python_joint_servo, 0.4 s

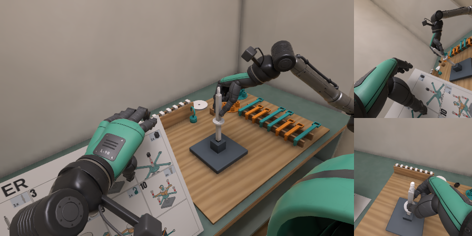R joints 40 29 -30 123 39 -86 62, 490 -43 180, 0 51 -86, 100 -3 -2, 0, tips 15 36 124, 16 57 125, 7 45 63, -10 43 56, -22 42 51. L joints -5 40 37 134 101 -67 -46, 405 250 266, 54 -39 -74, -34 70 -62, 96, tips 15 12 123, 21 -106 124, 4 -106 125, -13 -107 122, -28 -104 102. Torso joints 254. Base. Camera 75 360 565, 70 -43 -57, -57 -82 -9
right.servo_j([0.705, 0.514, -0.518, 2.146, 0.683, -1.497, 1.077])
right.gripper.move(0.000)
right.move_thumb(0.015, 0.036, 0.124)
right.move_index(0.016, 0.057, 0.125)
right.move_middle(0.007, 0.045, 0.063)
right.move_ring(-0.010, 0.043, 0.056)
right.move_little(-0.022, 0.042, 0.051)
left.servo_j([-0.089, 0.692, 0.649, 2.337, 1.771, -1.165, -0.804])
left.gripper.move(0.096)
left.move_thumb(0.015, 0.012, 0.123)
left.move_index(0.021, -0.106, 0.124)
left.move_middle(0.004, -0.106, 0.125)
left.move_ring(-0.013, -0.107, 0.122)
left.move_little(-0.028, -0.104, 0.102)
torso.move(0.254)
base.move(0.000, 0.000, 0.000)

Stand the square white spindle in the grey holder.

right.servo_j([0.691, 0.516, -0.524, 2.145, 0.666, -1.484, 1.081])
right.move_thumb(0.016, 0.049, 0.119)
right.move_index(0.018, 0.043, 0.120)
right.move_ring(-0.010, 0.044, 0.055)
